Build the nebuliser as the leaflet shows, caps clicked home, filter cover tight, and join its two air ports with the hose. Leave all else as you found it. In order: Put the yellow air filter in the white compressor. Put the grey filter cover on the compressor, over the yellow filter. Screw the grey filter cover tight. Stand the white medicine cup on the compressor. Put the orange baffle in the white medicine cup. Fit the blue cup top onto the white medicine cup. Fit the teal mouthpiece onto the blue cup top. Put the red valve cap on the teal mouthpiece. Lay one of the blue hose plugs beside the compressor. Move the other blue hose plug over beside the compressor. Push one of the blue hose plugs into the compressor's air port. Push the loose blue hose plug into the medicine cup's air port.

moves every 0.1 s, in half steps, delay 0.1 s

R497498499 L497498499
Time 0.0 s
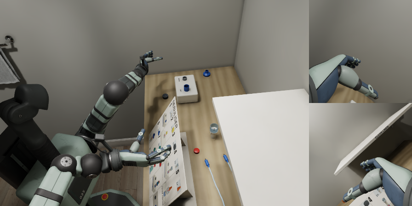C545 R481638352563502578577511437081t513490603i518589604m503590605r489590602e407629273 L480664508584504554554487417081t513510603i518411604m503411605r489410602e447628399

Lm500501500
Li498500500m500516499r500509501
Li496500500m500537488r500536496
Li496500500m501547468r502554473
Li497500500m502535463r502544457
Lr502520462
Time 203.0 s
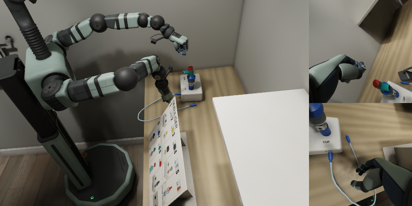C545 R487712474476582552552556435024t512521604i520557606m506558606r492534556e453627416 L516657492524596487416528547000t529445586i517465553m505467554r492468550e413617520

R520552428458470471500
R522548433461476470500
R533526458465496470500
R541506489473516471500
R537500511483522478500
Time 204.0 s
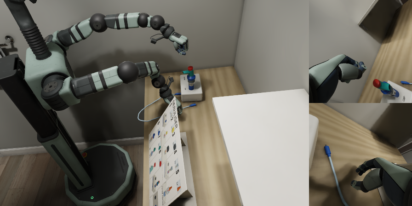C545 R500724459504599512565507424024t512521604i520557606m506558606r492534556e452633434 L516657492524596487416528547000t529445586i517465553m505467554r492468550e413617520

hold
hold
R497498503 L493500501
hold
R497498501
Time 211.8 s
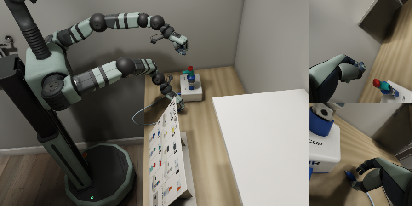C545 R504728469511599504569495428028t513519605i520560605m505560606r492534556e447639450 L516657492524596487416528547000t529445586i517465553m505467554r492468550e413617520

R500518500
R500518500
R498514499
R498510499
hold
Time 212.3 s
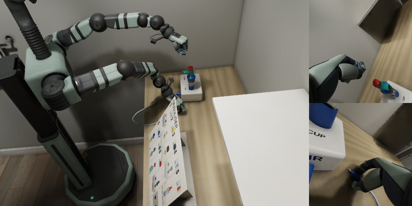C545 R505732469511599504569495428028t512519605i520560605m505560606r492534556e447643451 L516657492524596487416528547000t529445586i517465553m505467554r492468550e413617520

R496506498
hold
hold
R496504498t501503500i500497500m500496500
R496502498t501505500i500496500m500494500
Ri500496500m500494500
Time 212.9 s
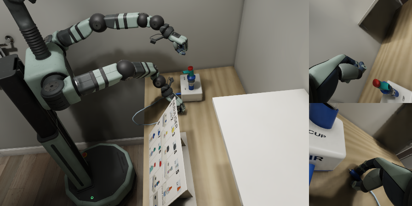C545 R505732469511599504570495428025t512520605i520558605m505558606r492534556e446643451 L515657492524596487416528547000t529445586i517465553m505467554r492468550e413617520

Rt500505500i500496500m500494500
Rt500506500i500496500m500494500
Ri500495500m500494499
Rt500506499i500495500m500494499
Rt500507500i500495500m500494500
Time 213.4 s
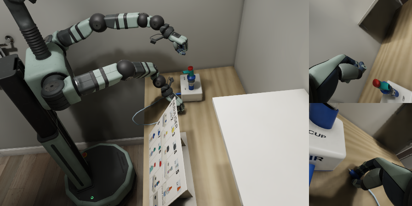C545 R505732469511599504570495428013t512525605i520552605m505549605r492534556e446643451 L516657492524596487416528547000t529445586i517465553m505467554r492468550e413617520

Ri500495500
Rt501505498i499499499m500499499
Rt501511496i499496498m500497497r500500498
Rt502518493i498494497m500494496
R496496498500502500500t502518493i499493497m499493496r500500497
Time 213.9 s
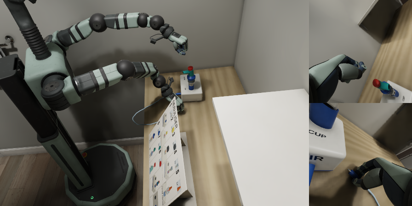C545 R505732469511599504570495428008t513527604i520549605m506547605r492534554e446643452 L516657492524596487416528547000t529445586i517465553m505467554r492468550e413617520

R490472498506504502500i499492497m499492496
R484446497514508508500t502517494r500500498
R476444496525516517500r500500498
R466456494535522524500r500500498
R461464494539526525500
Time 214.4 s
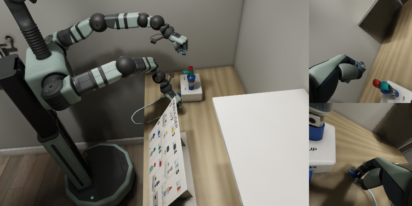C545 R501724469503599516563511423007t513528604i520549605m505547605r492534551e449634445 L516657492524596486416528547000t529445586i517465553m505467554r492468550e413616520

R462466497541526526500r500500498 L496506498
R461468499540526528500 L504538502499496497500
R463468500541524526500 L509572504496494494500
R473472512543526523500r500501498 L513594506495492491500
R488476528542526518500 L514598508495492491500
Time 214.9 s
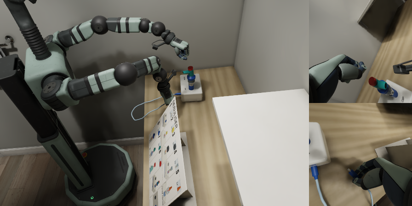C545 R491714471490583555534555424007t513528604i520549605m505547605r492534549e453626419 L518670492528595485416531543000t529445586i517465553m505467554r492468550e414622520

R502482546545526513500e505532459 L512582507497492492500
R512484557544528508500 L508558508499494493500
R519486562545530506500r500501499 L501530503
R520484561545528506500
R529486554539524506500
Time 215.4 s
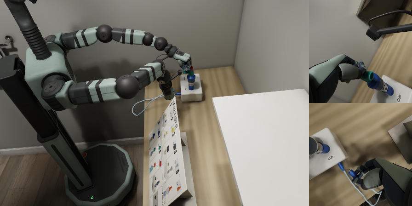C545 R495710486502553585511584447007t513528604i520549605m505547605r492536547e454635410 L522683493533593485415536540000t529445586i517465553m505467554r492468550e416632519

R540488543531520504500
R551494528518512503500
R551496513
R531498504
R508498501501500498500 L493498501498500499500
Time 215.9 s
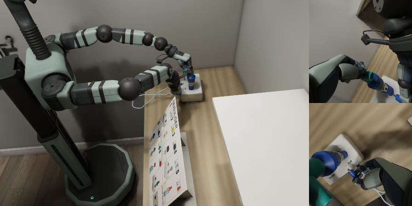C545 R507708493509541591504591459007t513528604i520549605m505547605r492536547e455639416 L522683493532593485415536540000t529445586i517465553m505467554r492468550e416632519

hold
hold
hold
hold
R500498500499502506500 L497500503
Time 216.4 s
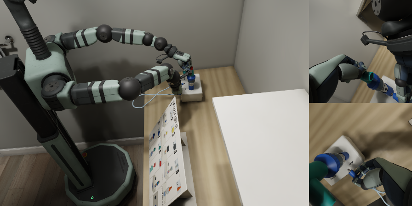C545 R507708492509540591505591459007t513528604i520549605m505547605r492536547e455639415 L521683493533593485416536539000t529445586i517465553m505467554r492468550e416632520

R503496497500502511500 L499504502
R507496499499502508500 L497510501
R506496501 L496516500
R506498501500500500500 L494518499
R506498501 L491526501
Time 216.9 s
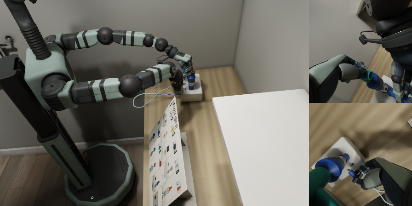C545 R509708492508541591500591459007t513528604i520549605m505547605r492536547e455639419 L522684493534593485416537539000t529445586i517465553m505467554r492468550e417635519

R506500501 L493532501
R506500501 L493536501
R506502502 L492538499m499500500
R504502502 L492540499
hold
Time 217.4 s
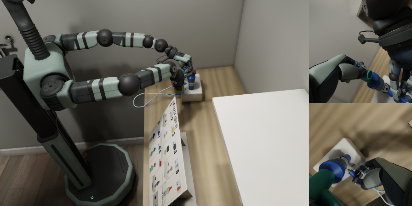C545 R511707492508541591500591459007t513528604i520549605m505547605r492536547e455639422 L523685494536592485417539539000t529445586i517465553m504465553r492468550e417638519

L490540498m500501500
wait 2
Lm500502500
hold
R504502502
R504502500 Lm501502501
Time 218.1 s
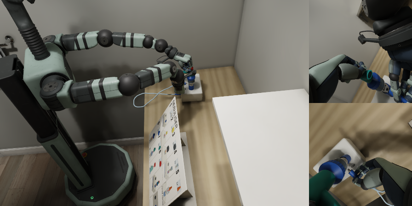C545 R511707492508541591500591459007t513528604i520549605m505547605r492536547e455639422 L523685494536592485417539539000t529445586i517465553m504466553r492468550e417638519

hold
hold
Lm500502501
hold
R501502503
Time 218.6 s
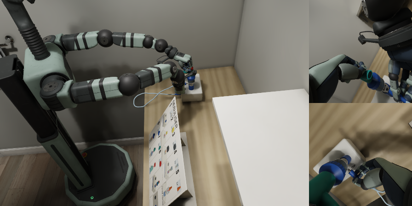C545 R511708492508541591500591459007t513528604i520549605m505547605r492536547e455640422 L523685494536592485417539539000t529445586i517465553m505466553r492468550e417638519

R503502503
R503504503
R504502502
R504502500
R504500500 Lm500501502
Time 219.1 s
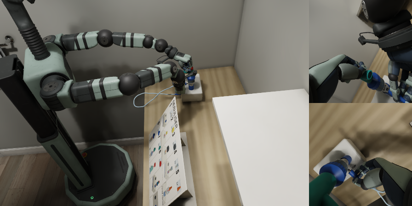C545 R512708492508541591500591459007t513528604i520549605m505547605r492536547e454640423 L523685494536592485417539539000t529445586i517465553m505467553r492468550e417638519

R506500502
R506500502
R506500501
R507500499 Lm499502501
hold
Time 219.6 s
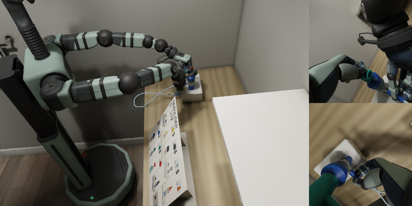C545 R512708492508541591500591459007t512528604i520549605m505547605r492536547e454640425 L523685494536592485417539539000t529445586i517465553m505466553r492468550e417638519

R506500501
hold
hold
hold
R507500499t503521492i498490497m500490495 Lm500501501
R509500499t503522491i498489496
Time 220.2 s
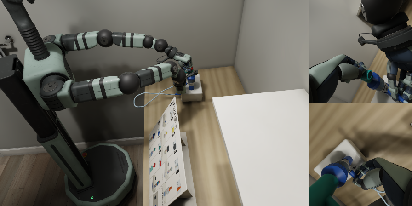C545 R513708492507541591500591459007t512528604i520549605m505547605r492536547e454640425 L523685494536592485417539539000t529445586i517465553m504467553r492468550e417638519

R509500499m499489495
R511498500
hold
R511498500
hold
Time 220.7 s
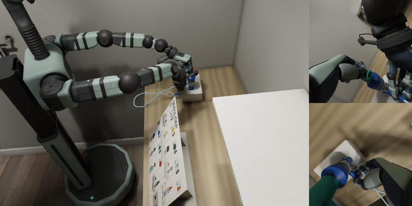C545 R513708492507541591499591459006t510529604i521549605m505548606r492536547e454641426 L523685494536592485417539539000t529445586i517465553m504466554r492468550e417639519

Lm501502501
hold
Lm500502500
hold
R508494501
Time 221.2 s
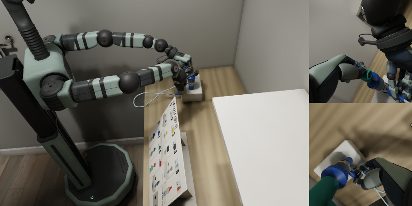C545 R513708492507541591499591459006t510529604i521549605m505548606r492536547e454641426 L523685494536592485417539539000t529445586i517465553m505466553r492468550e417639519

hold
R510492502
hold
R509492504
R510492502
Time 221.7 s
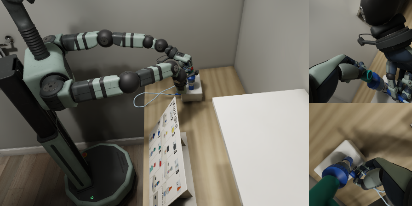C545 R513708492507541591499591459006t510529604i521549605m505548606r492536547e454640427 L523685494536592485417539539000t529445586i517465553m505466553r492468550e417639519

R512494503
hold
R511498500
R512498498
R512496498
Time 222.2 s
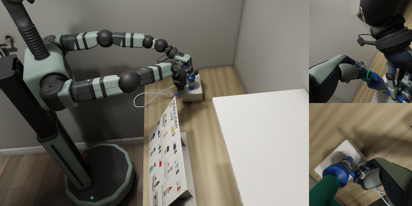C545 R513708492507541591499591459006t510529604i521549605m505548606r492536547e454641427 L523685494536592485417539539000t529445586i517465553m505466553r492468550e417639519

R511492500
hold
hold
hold
R513494499
R515494500
